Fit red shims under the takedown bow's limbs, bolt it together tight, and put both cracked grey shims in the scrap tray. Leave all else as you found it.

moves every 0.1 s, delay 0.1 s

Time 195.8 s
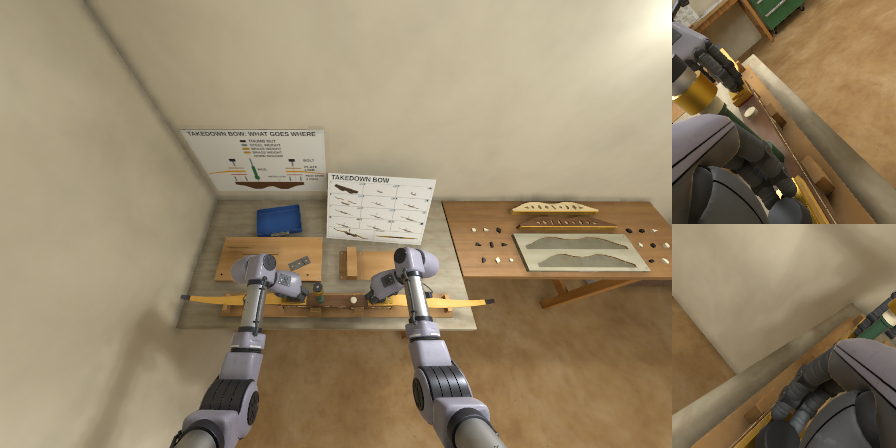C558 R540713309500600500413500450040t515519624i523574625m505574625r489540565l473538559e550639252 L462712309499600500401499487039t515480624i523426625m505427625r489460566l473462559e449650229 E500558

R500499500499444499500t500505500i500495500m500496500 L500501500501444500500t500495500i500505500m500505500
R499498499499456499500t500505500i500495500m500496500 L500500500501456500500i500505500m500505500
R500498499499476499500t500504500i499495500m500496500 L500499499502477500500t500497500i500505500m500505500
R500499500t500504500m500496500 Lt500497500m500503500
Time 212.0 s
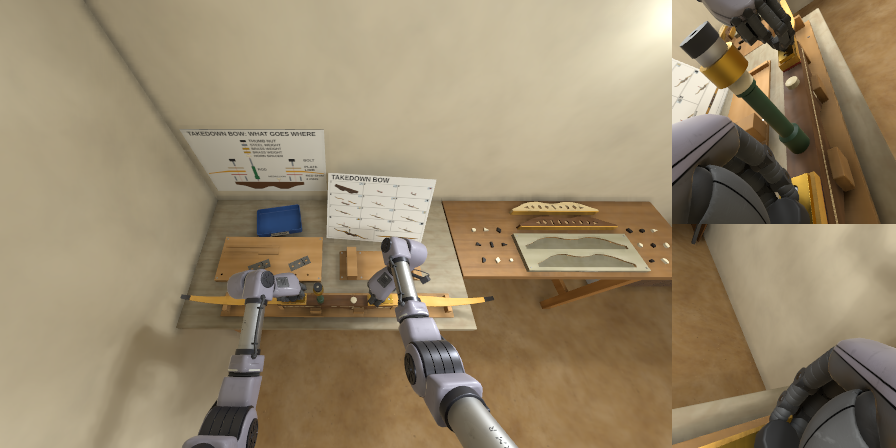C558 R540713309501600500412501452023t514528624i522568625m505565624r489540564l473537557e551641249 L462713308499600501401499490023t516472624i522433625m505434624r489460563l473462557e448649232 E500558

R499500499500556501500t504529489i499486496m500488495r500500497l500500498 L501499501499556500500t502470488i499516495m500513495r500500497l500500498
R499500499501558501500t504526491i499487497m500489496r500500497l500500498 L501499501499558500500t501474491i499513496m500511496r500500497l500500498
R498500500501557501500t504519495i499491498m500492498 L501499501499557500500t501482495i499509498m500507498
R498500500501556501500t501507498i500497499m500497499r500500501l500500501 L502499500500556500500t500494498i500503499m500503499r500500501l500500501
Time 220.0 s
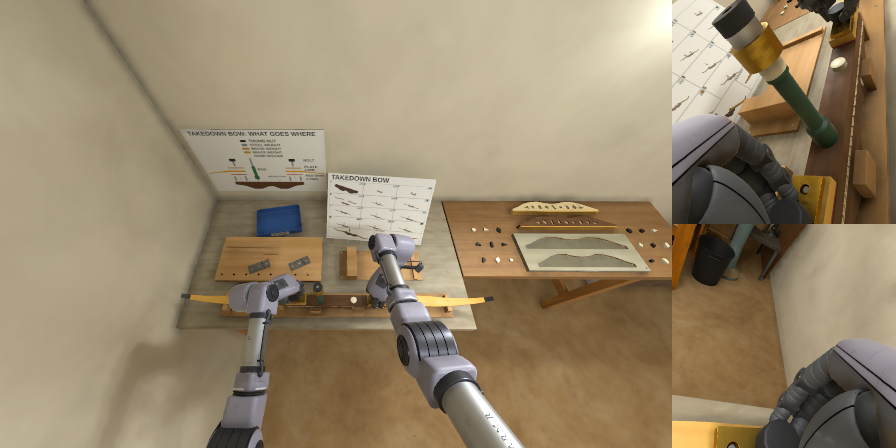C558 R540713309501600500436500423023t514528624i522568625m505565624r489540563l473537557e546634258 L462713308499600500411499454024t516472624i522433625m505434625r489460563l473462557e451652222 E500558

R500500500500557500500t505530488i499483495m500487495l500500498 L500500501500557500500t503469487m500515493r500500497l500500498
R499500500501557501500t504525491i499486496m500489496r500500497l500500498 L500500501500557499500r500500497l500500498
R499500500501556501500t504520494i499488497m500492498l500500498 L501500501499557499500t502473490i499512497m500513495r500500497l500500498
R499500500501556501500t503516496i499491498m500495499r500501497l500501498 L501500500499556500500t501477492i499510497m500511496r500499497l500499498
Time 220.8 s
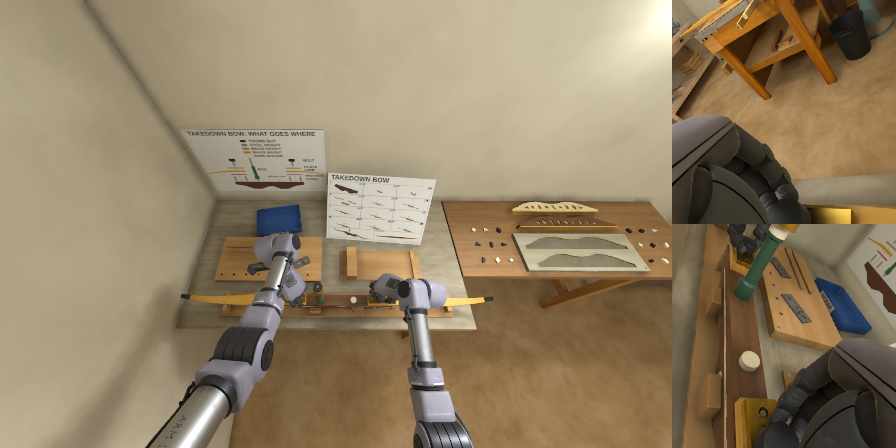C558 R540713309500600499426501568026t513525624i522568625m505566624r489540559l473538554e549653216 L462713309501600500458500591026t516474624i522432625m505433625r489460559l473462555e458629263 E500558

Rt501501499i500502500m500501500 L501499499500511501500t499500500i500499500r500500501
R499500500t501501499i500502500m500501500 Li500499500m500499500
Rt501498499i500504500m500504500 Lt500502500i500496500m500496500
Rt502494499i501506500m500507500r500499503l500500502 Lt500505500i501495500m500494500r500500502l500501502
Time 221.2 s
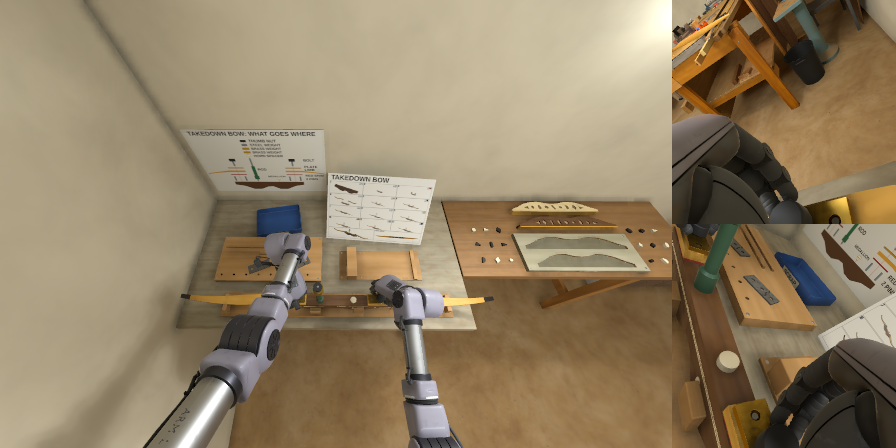C558 R540713309499600500432500574030t513523624i523570625m505568624r489540559l473538554e548653214 L462713309500600500466500594030t516476624i523430625m505431625r489460560l473462555e460627264 E500558

Rt502494500i500504500m500505501r500499505l500500503 Lt500506500r500500504l500501503
R500500500500497499500t501497501m500503501r500500505l500500504 L500500501500496500500t499504500r500500504l500500503
R500501500500479499500t500500501 L500500501500479500500t499501501r500500503l500500502
R500501501500460500500m500501500r500500502 L499500500500460500500i500500501m500500501r500500502l500500502
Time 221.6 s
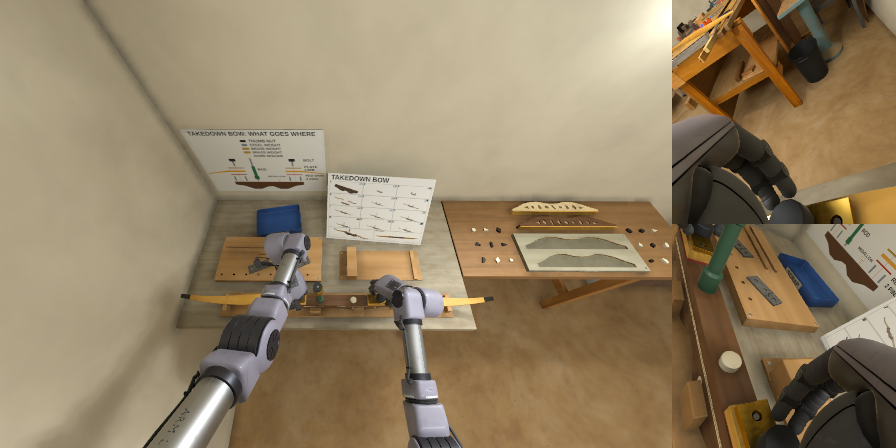C558 R539713309500600500424500565040t515519624i523574625m505573625r489540565l473538559e549653217 L462713309500600501454499589040t515481624i523426625m505426625r489460564l473462558e458629262 E500558

R501500501500451500500r500500501l500500501 L500501499500451500500t500499500
R501500500499448500500 L499501499500448500500r500500501
R500500500499448501500 L499500500500448499500
R499500498499449501500 L500500500500449499500
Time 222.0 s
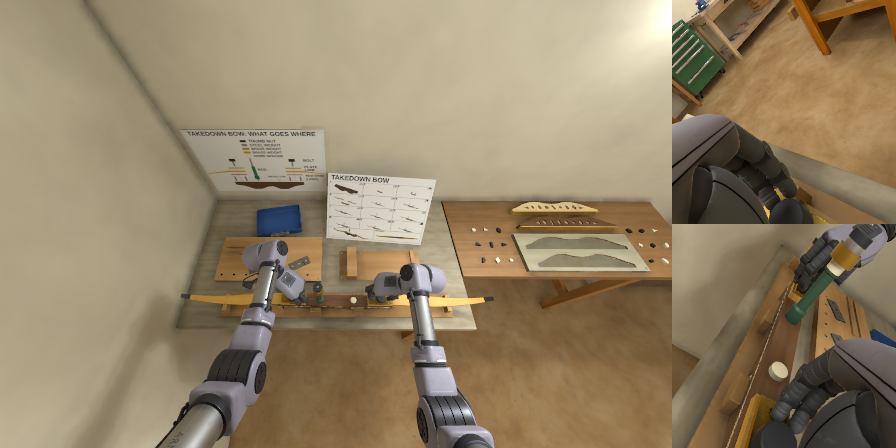C558 R540713309500600500400500496039t515519624i523574625m505574625r489540566l473538559e554648236 L462713309499600500406499535039t515480624i523426626m505426626r489460566l473463559e450643245 E500558

R500500499499450500500 L500501498500449499500
R500500500499449500500t500502500i500499500m500499500 L500501499501449499500t500499500i500503500m500502500
R500500500499448500500t500505500i500496500m500495500 L499500500501448499500t500495500i499506500m500506500
R499499499500452500500 L500500500501452500500i499506500
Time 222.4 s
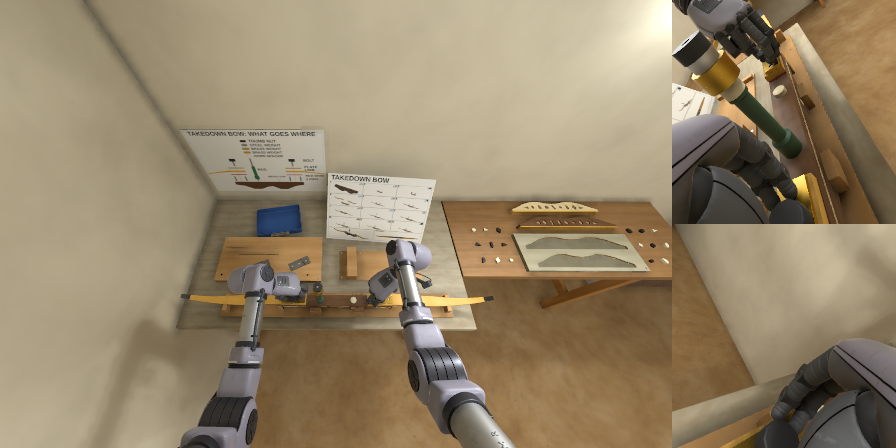C558 R540713309500600500428500430036t515522624i523573625m505572625r489540566l473538559e548636255 L462713309500600500407499463035t515479624i523429626m505429626r489460566l473463560e449651225 E500558

R500499500500468499500t500505500i500496500m500496500 L500500499501469500500t500496500i499505499m500506499
R500499500t500504500i500496500m500495500 L500500499501488500500t500496500
Rt500499500i500496500 Lt501493499i500505499m500504499
Rt500501500i500501500m500501500 Lt502475492i499514496m500512495r500500498l500500498
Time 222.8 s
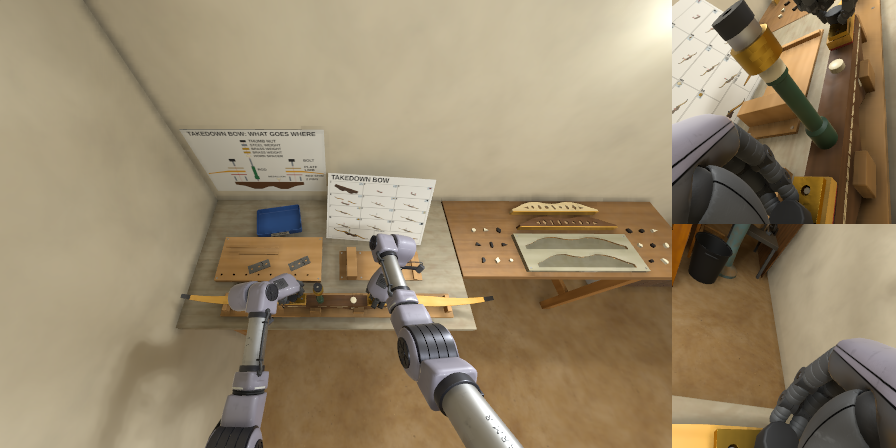C558 R540713309500600500451500413027t515525625i522568625m505566625r489540566l473538559e544631261 L462713309500600500421500439026t515475624i522433625m505433625r489460566l473463560e453653218 E500558

Rt501519495i499493498m500494497r500500499l500500499 Lt504461482i498522492m500519491r500500497
R500500501500503500500t503535487i499485495m500486493r500500497l500500497 L500500500500504500500t504463483r500500497l500500497
R500501500500521500500t505541480i498479493m500481491 L500500501500521500500t504466486i498521493m500518493r500500497
R499501500500540500500t505537482i498480493m500482492r500500497l500500498 L500500501500540500500t504470488i498519494m500516494r500500497l500500498
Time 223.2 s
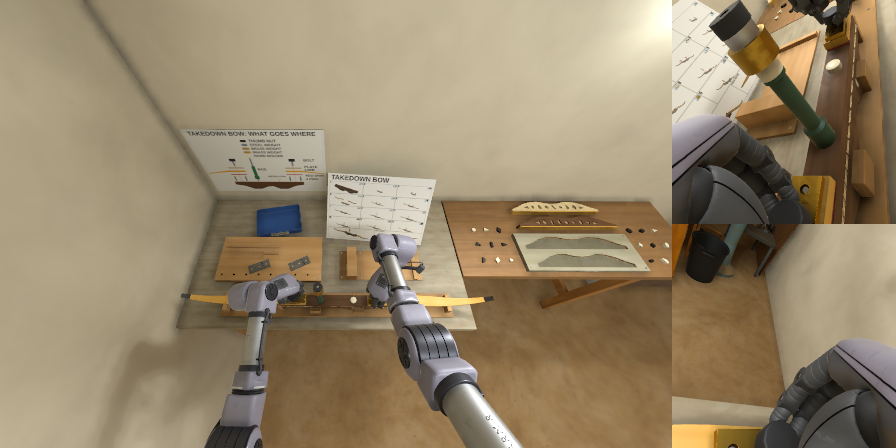C558 R540713309501600500440500420023t514529624i522568625m505566624r489540563l473538557e546633259 L462713309500600500414500449023t514472624i522434625m505435625r489460562l473463556e451652221 E500558

R499500500500549500500t505536484m500482493r500500497l500500498 L500500500500549500500t504475492i499515496m500512496r500500497l500500498
R499500500500551501500t505533486i498481494m500484494l500500498 L500500500500551500500t503481495i499511497m500508497r500500497l500500498
R499500500501551501500t504529489i499485496m500486495r500500497l500500498 L500500500499551500500t502486497i499508498m500506498r500499497l500499498
R499500499501552501500t504524491i499488497m500489496l500501498 L500501500499552500500t501490497i499507498m500504498r500499497l500499498
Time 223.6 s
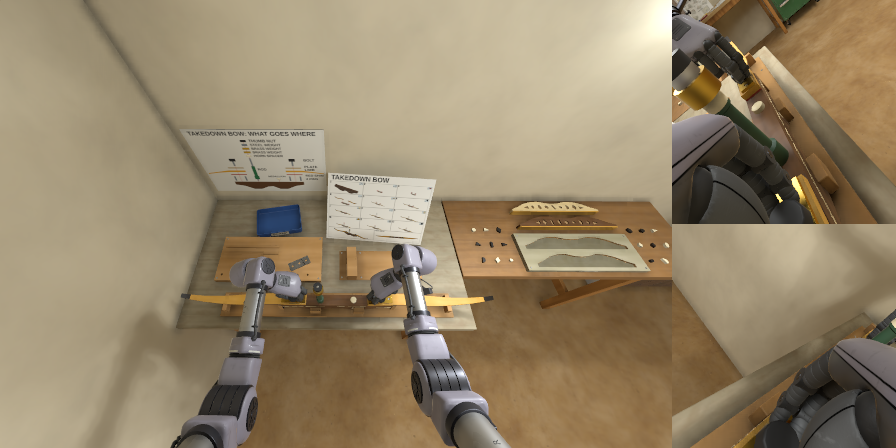C558 R540713309501600499402501480023t514528624i522567625m505565624r489540560l473538555e553646241 L462713309500600501402499520024t516474624i522434625m505436625r488459558l473462554e449646240 E500558

R498500499500552501500t503519494i499490498m500492497r500501497l500501498 L499501500499551500500t500493498i500505499m500502499l500499498
R498501500500552501500t503515496i499492498m500494498l500501498 L500500500500552500500t499494499r500499499
R498501500501551500500t502514496i499494498m500495498r500501498l500501498 L499500500500551501500t499490498i499507498m500504499r500499500l500499499
R498500500501548500500t502513497i500494499m500496499r500501499 L499500500500549501500t499482495i499511497m500507498
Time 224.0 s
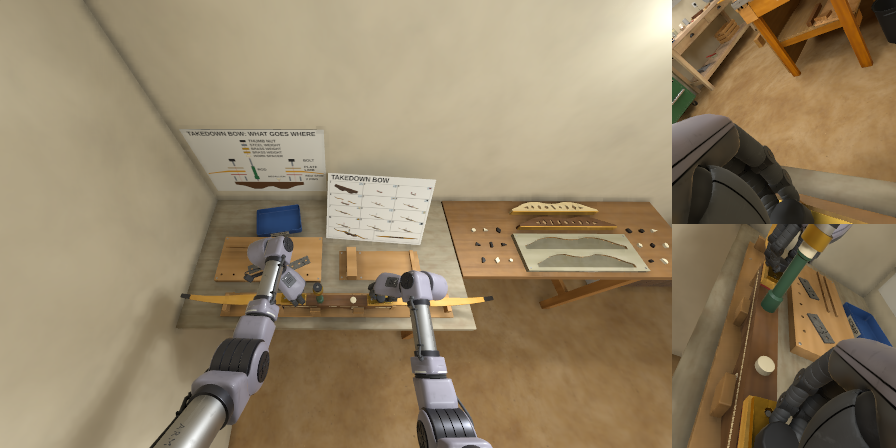C558 R540713309500600499415501553024t515527624i522567625m505565624r488541557l473539552e552653221 L462713309501600501442500581025t517474624i522434626m505435625r488458556l473461552e456633259 E500558

R499500500501530500500t502514497r500501499l500501499 L499500500499531501500t500478493i499513496m500509497
R499500500501512500500t503520494i499491498m500493498r500502499 L499499500499513501500t499479493l500499499
Rt504521494m500492497 Lt499480494m500508497r500499499
Rt504519495i499492498m500493498 Lt499481494
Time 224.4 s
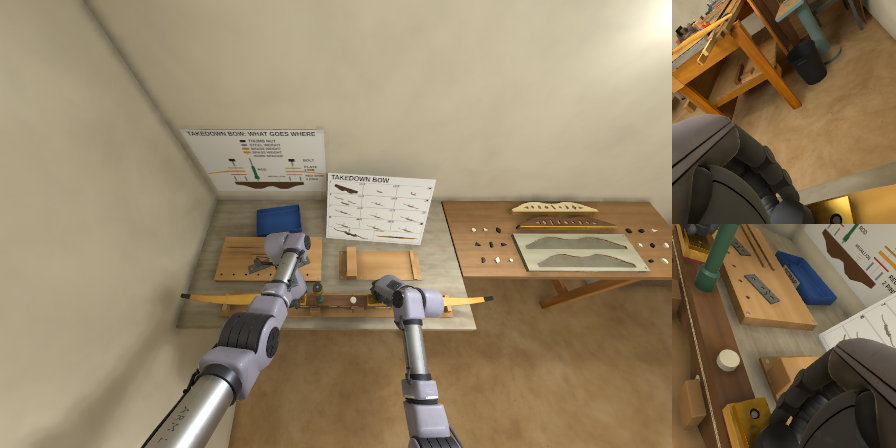C558 R540713309500600500433500574024t514527624i522567625m505565625r488543556l472540551e547653214 L462713309500600500466500594024t517474624i522434625m505436625r488458556l472460551e460626265 E500558

Rt503514496i500494498m500495498 L499500500t499486496i499509498m500505498
Rt501505499i500498499m500499499 Lt499495499i500503499m500502499r500501500
Rt499500500i500501500m500501500 Lt500501500i500499500m500499500r500501501
Rt499500500
Rt500499500i500501500m500501500 Li500499500m500499500
Ri500501500m500501500 Lt500501500
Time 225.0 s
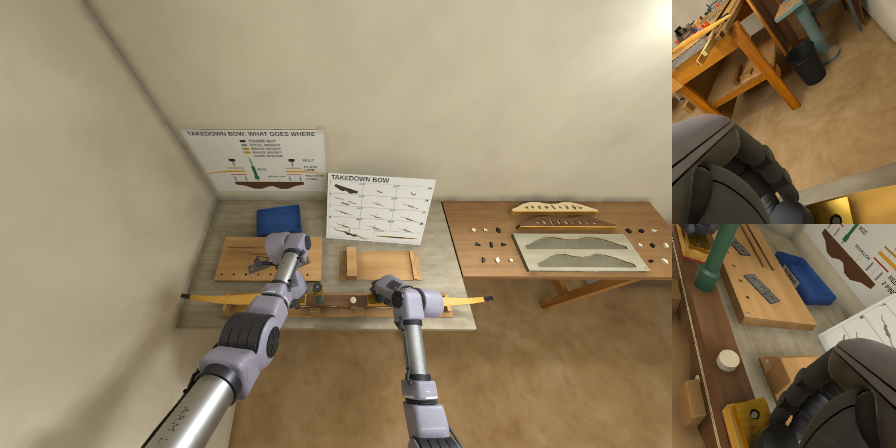C558 R540713309500600500432500574028t514524625i522568625m505566625r488543556l472540551e547653214 L462713309500600500466500594028t517476624i522432626m505434625r488458557l472460551e460626265 E500558

R499500500500497500500t500498500i500503500m500503500 L500500500501497500500t500503500i500497500m500497500
R499501500500479500500t501494499i501506500m500507500r500498503l500499502 L500500500501479500500t499506500i501494500m500492500r500501503l500501503
R500501500500460500500i500504500r500499505l500499504 L500501500500460500500t499505500m500492500r500501505l500501504
R501499501500450500500t501497500i500503500r500499505l500499504 L499500500500450500500t499502500m500496500r500502506l500501504
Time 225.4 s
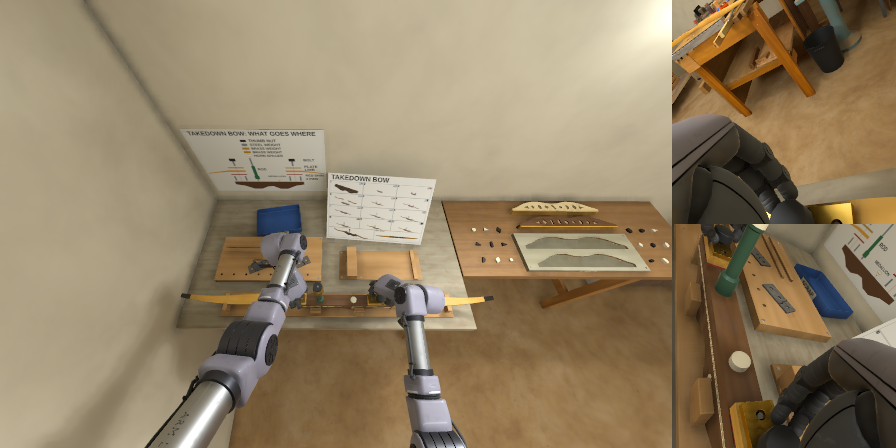C558 R539713309500600500414500552038t515519624i523573625m505572625r488542558l473539553e551653220 L462713309499600501441499581039t516480624i523427626m505427625r488459560l472461553e456633259 E500558

R501500500499448500500t500500501r500499506l500499505 L500500500500448499500r500501505l500501504
R500500500499449500500r500499505l500499504 L500500499500449499500r500501504l500501504
R500499501499448501500t500501500r500499504l500499503 L500500500500448499500
R500500499499449500500 L500501499500449499500l500501502
